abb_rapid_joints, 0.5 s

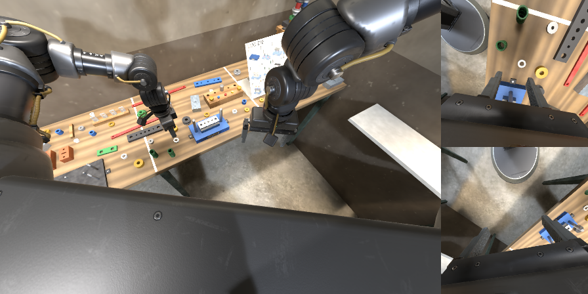R joints 121 11 -113 131 -58 13 -153, 375 -96 298, 0 0 -100, 0 100 0, 110. L joints 94 37 -118 107 -65 -4 103, 486 277 134, 0 0 -100, 82 57 0, 52. Torso joints 875. Base. Camera 115 7 702, 48 6 -88, 12 -99 0
T_ROB_R: MoveAbsJ [121.0,11.2,-112.7,131.1,-58.3,12.9,-152.6], vmax, fine, tool0;
T_ROB_R: g_MoveTo 110.0;
T_ROB_L: MoveAbsJ [94.3,36.9,-117.7,106.9,-64.9,-4.0,103.2], vmax, fine, tool0;
T_ROB_L: g_MoveTo 51.8;
Set_torso [874.9];
Set_base [0.0,0.0,0.0];

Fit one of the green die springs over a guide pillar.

T_ROB_R: MoveAbsJ [121.5,11.5,-112.4,131.1,-58.3,13.7,-152.6], vmax, fine, tool0;
T_ROB_L: MoveAbsJ [94.9,53.6,-123.5,117.7,-62.2,-10.7,95.5], vmax, fine, tool0;
Set_torso [870.5];
Set_base [-0.1,0.0,0.0];
